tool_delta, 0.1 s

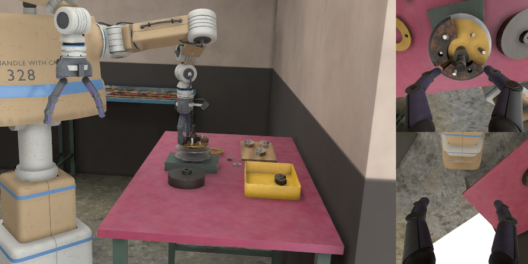R -306 233 1113, 0 100 0, 76 0 65, 126, tips 0 -74 146, 0 74 147. L -39 400 1579, 0 100 0, -21 0 -98, 86, tips 0 52 146, 0 -50 146. Base. Camera 513, 1 23 97, 100 -3 0

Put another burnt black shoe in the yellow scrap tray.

R500500500 L500500500500500500483t500491500i500514500 B500500500
